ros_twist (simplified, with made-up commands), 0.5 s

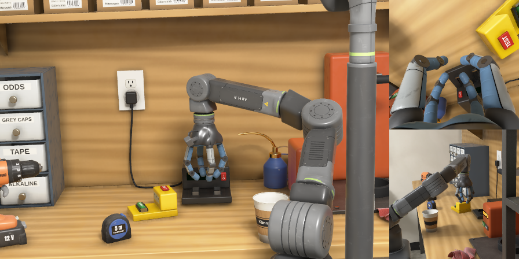R 205 -469 115, 0 0 -100, 26 -97 0, 40, tips 0 -28 147, 28 0 147, 0 28 147, -28 0 147. Camera 265 1324 611, -2 -98 -20, -100 3 -4

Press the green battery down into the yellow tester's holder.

twist: {linear: {x: -0.006, y: -0.020, z: -0.108}, angular: {x: 0.00, y: 0.00, z: 0.00}}
gripper: {position: 0.039}
thumb: {thumb_x: 0.000, thumb_y: 0.000, thumb_z: 0.000}
index: {index_x: 0.000, index_y: 0.000, index_z: 0.000}
middle: {middle_x: 0.000, middle_y: 0.000, middle_z: 0.000}
ring: {ring_x: 0.000, ring_y: 0.000, ring_z: 0.000}
